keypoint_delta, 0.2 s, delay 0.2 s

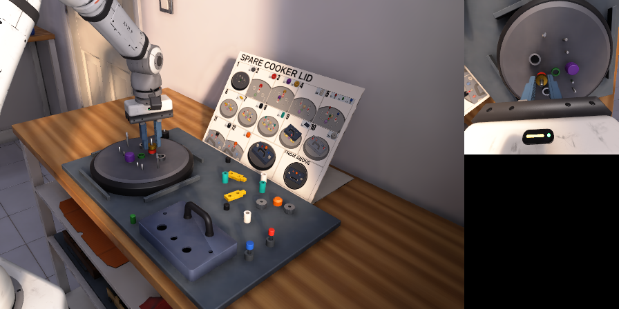R -199 476 913, 0 100 0, -88 0 -47, 24. Base. Camera 557, 1 48 87, 100 -3 0

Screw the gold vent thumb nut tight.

R500500500520501473480500528 B500500500
